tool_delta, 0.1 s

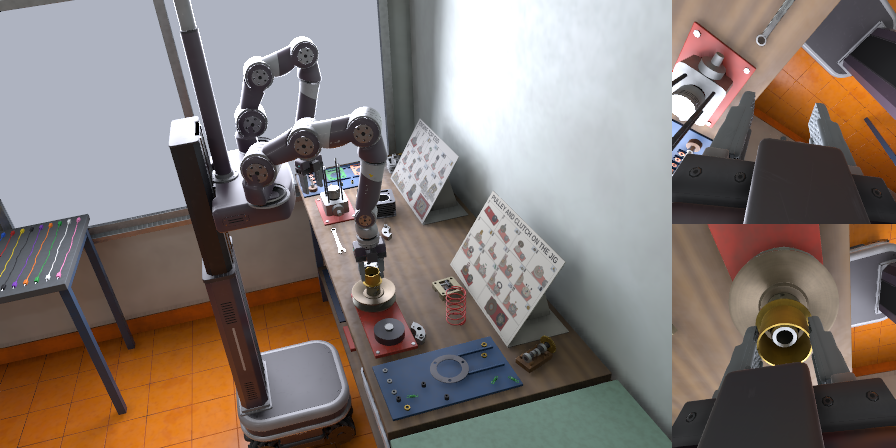R -8 1067 1394, 0 100 0, -99 0 -15, 49. L -199 969 1834, 1 100 0, -74 0 -67, 57. Base. Camera 1188, -6 53 85, 99 11 0

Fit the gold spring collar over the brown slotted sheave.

R500499502500500500490 L500500500500500500500
